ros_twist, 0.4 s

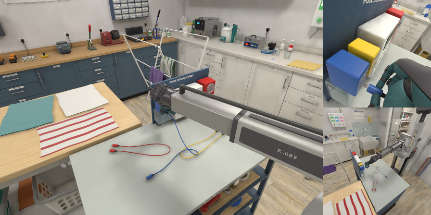R 836 113 129, 33 13 -93, 8 -99 -11, 0, tips 19 36 103, 20 60 104, 7 32 70, -8 29 64, -17 31 56. Base. Camera 87 557 708, 74 -41 -53, -51 -86 -4

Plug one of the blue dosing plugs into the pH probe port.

twist: {linear: {x: 0.021, y: 0.001, z: 0.003}, angular: {x: 0.00, y: 0.00, z: 0.00}}
gripper: {position: 0.001}
thumb: {thumb_x: 0.002, thumb_y: 0.007, thumb_z: -0.002}
index: {index_x: 0.003, index_y: -0.007, index_z: -0.006}
middle: {middle_x: 0.000, middle_y: 0.000, middle_z: 0.000}
ring: {ring_x: 0.000, ring_y: 0.000, ring_z: 0.000}
little: {little_x: 0.000, little_y: 0.000, little_z: 0.000}
cmd_vel: {linear: {x: 0.000, y: 0.000}, angular: {z: 0.000}}
